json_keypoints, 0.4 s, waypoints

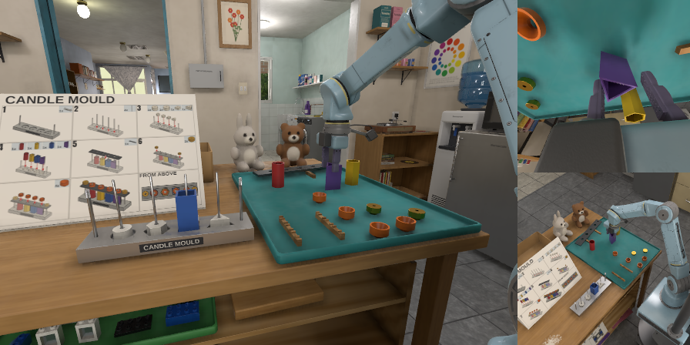R 570 -35 71, 0 0 -100, 100 -2 0, 48. Base. Camera -26 321 232, 94 -23 -25, -24 -97 -1
{"arm": {"points": [570.3, -34.8, 191.4, 535.7, -34.0, 71.5, 603.9, -35.3, 71.2]}, "base": [0.0, 0.0, 0.000]}

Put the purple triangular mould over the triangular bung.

{"arm": {"points": [570.1, -34.5, 187.2, 535.6, -33.7, 67.3, 603.8, -35.0, 67.1]}, "base": [0.0, -0.1, 0.000]}
